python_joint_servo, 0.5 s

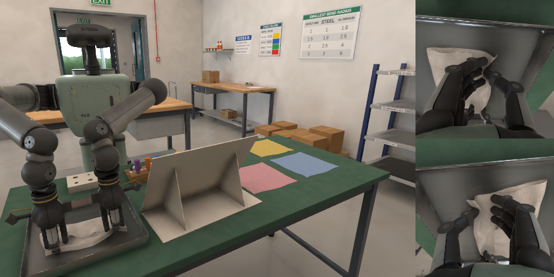R joints 100 16 -119 69 -68 19 -45, 636 -151 22, -2 1 -100, -99 -14 2, 20, tips 0 -20 144, 23 19 146, 0 18 146, -23 18 146. L joints 100 -1 -119 60 -69 23 -19, 625 12 33, 0 0 -100, 99 13 0, 0, tips 0 6 143, 23 -4 145, 0 -11 147, -23 -4 144. Torso joints 682. Base. Camera 1372 21 537, -88 36 -30, 38 92 0
right.servo_j([1.745, 0.287, -2.085, 1.196, -1.195, 0.335, -0.787])
right.gripper.move(0.020)
right.move_thumb(0.000, -0.020, 0.144)
right.move_index(0.023, 0.019, 0.146)
right.move_middle(0.000, 0.018, 0.146)
right.move_ring(-0.023, 0.018, 0.146)
left.servo_j([1.746, -0.021, -2.080, 1.054, -1.199, 0.398, -0.337])
left.gripper.move(0.000)
left.move_thumb(0.000, 0.006, 0.143)
left.move_index(0.023, -0.004, 0.145)
left.move_middle(0.000, -0.011, 0.147)
left.move_ring(-0.023, -0.004, 0.144)
torso.move(0.682)
base.move(0.000, 0.000, 0.000)

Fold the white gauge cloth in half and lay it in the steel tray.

right.servo_j([1.742, 0.274, -2.090, 1.170, -1.194, 0.346, -0.798])
right.gripper.move(0.019)
right.move_thumb(0.000, -0.020, 0.145)
right.move_index(0.023, 0.018, 0.147)
right.move_middle(0.000, 0.017, 0.147)
right.move_ring(-0.023, 0.018, 0.147)
left.move_thumb(0.000, 0.000, 0.141)
left.move_index(0.023, -0.005, 0.145)
left.move_middle(0.000, -0.004, 0.144)
left.move_ring(-0.023, -0.003, 0.144)
